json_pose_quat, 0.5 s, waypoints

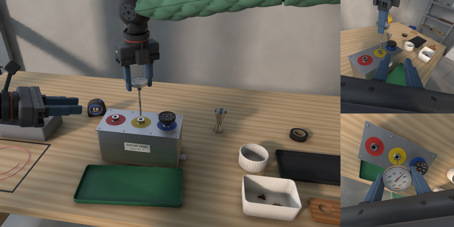R 864 -388 262, 0 0 -100, -34 -94 0, 51. L 869 -185 277, -34 -90 -26, -94 35 0, 30. Camera 313 95 637, 56 -62 -55, -74 -67 1
{"right": {"position": [0.864, -0.388, 0.262], "rotation": [0.001, 0.985, -0.172, 0.001], "gripper": 0.051}, "left": {"position": [0.869, -0.185, 0.277], "rotation": [0.500, 0.455, -0.651, 0.346], "gripper": 0.030}}

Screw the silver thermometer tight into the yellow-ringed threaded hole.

{"right": {"position": [0.864, -0.389, 0.220], "rotation": [-0.006, 0.985, -0.172, 0.004], "gripper": 0.042}, "left": {"position": [0.870, -0.185, 0.276], "rotation": [0.499, 0.455, -0.651, 0.346]}}
